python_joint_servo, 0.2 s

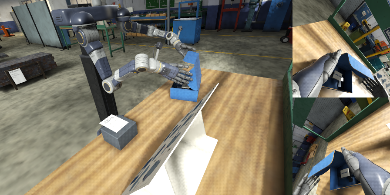R joints 14 28 -1 92 53 -80 53, 571 -110 209, 9 97 -22, 89 -18 -41, 27, tips 55 104 74, 26 139 102, 4 154 102, -18 148 94, -40 123 85. L joints 63 73 -96 94 103 -24 68, 569 115 210, 11 -97 -22, -89 -20 41, 28, tips 56 -104 74, 26 -141 100, 5 -153 101, -18 -147 95, -39 -120 88. Torso joints 577. Base. Camera 743 -905 521, -37 77 -53, 92 38 -8
right.servo_j([0.243, 0.485, -0.020, 1.614, 0.934, -1.398, 0.921])
right.gripper.move(0.027)
right.move_thumb(0.055, 0.104, 0.074)
right.move_index(0.026, 0.139, 0.102)
right.move_middle(0.004, 0.154, 0.102)
right.move_ring(-0.018, 0.148, 0.094)
right.move_little(-0.040, 0.123, 0.085)
left.servo_j([1.092, 1.267, -1.676, 1.639, 1.796, -0.424, 1.187])
left.gripper.move(0.028)
left.move_thumb(0.056, -0.104, 0.074)
left.move_index(0.026, -0.141, 0.100)
left.move_middle(0.005, -0.153, 0.101)
left.move_ring(-0.018, -0.147, 0.095)
left.move_little(-0.039, -0.120, 0.088)
torso.move(0.577)
base.move(0.000, 0.000, 0.000)

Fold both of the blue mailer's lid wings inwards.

right.servo_j([0.214, 0.451, -0.034, 1.660, 0.917, -1.380, 0.953])
right.gripper.move(0.029)
right.move_index(0.027, 0.143, 0.097)
right.move_ring(-0.018, 0.144, 0.099)
right.move_little(-0.040, 0.124, 0.084)
left.servo_j([1.076, 1.304, -1.731, 1.692, 1.721, -0.353, 1.307])
left.gripper.move(0.029)
left.move_index(0.027, -0.144, 0.096)
left.move_middle(0.004, -0.153, 0.102)
left.move_ring(-0.018, -0.143, 0.099)
left.move_little(-0.040, -0.123, 0.085)
